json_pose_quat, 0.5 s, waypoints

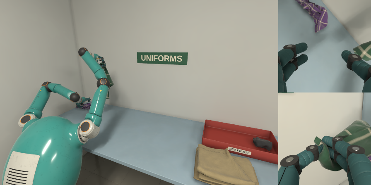R 607 -125 554, 83 -26 -49, -47 16 -87, 0, tips 0 -8 146, 12 4 148, -12 6 147. L 489 38 216, 81 21 -55, 47 -78 40, 59, tips 0 39 146, 12 -38 147, -12 -38 147. Base. Camera -655 -737 735, 92 22 -32, 22 -98 -3
{"right": {"position": [0.607, -0.125, 0.554], "rotation": [0.301, -0.507, 0.699, -0.404], "gripper": 0.000, "thumb": [0.000, -0.008, 0.146], "index": [0.012, 0.004, 0.148], "middle": [-0.012, 0.006, 0.147]}, "left": {"position": [0.489, 0.038, 0.216], "rotation": [0.059, 0.818, 0.323, 0.472], "gripper": 0.059, "thumb": [0.000, 0.039, 0.146], "index": [0.012, -0.038, 0.147], "middle": [-0.012, -0.038, 0.147]}, "base": [0.000, 0.000, 0.000]}

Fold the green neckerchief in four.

{"right": {"position": [0.610, -0.104, 0.545], "rotation": [0.281, -0.513, 0.718, -0.377], "thumb": [0.000, 0.007, 0.139], "index": [0.012, -0.009, 0.142], "middle": [-0.012, -0.004, 0.143]}, "left": {"position": [0.477, -0.026, 0.221], "rotation": [0.006, 0.787, 0.216, 0.579], "gripper": 0.060}}
